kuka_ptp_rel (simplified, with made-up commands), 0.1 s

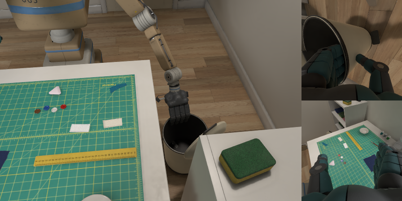R joints 54 32 111 71 -94 84, 605 -74 1031, 42 71 -57, 86 -52 -1, 156, tips 0 -96 181, 43 93 184, 14 93 184, -14 93 184, -43 93 184. L joints -2 35 52 60 -28 -28, 365 607 330, 44 9 -89, -88 -14 -45, 10, tips 0 25 178, 43 -11 183, 14 -11 183, -14 -11 183, -43 -11 183. Torso joints 333. Camera 1143 380 1423, -65 6 -76, 10 100 -1

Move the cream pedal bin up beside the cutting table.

L: PTP_REL {A1 0.35, A2 -0.66, A3 0.81, A4 -0.79, A5 -0.69, A6 -1.66}
L: GRIP(0.0)
